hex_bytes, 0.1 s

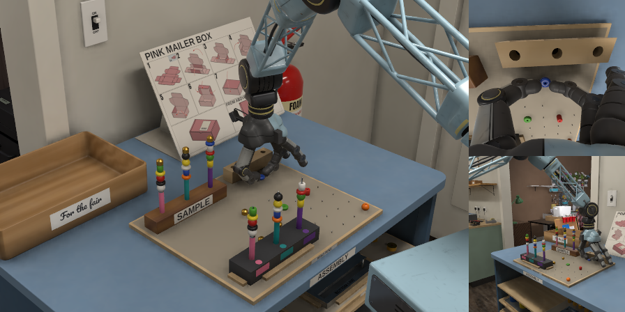R 77 892 1501, 4 100 4, 75 -6 66, 12, tips 0 -22 157, 30 113 166, 0 14 160, -30 114 165. Camera 919, 1 49 87, 100 -1 0

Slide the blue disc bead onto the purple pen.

8048047CD800800800FFF8008008008007F380B8008008008007ED80F
